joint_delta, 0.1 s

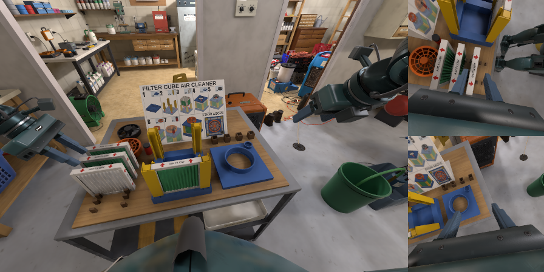R joints 87 79 -61 130 -100 89 50, 420 -319 328, 55 -1 -83, -1 -100 1, 70. L joints 36 69 -18 103 -77 98 -57, 412 340 230, 5 -47 -88, -99 -11 0, 37. Torso joints 413. Base. Head -4 41. Camera 113 -6 549, 75 -5 -66, -7 -100 0

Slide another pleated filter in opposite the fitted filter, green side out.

L473494492507482469496500 B500500500
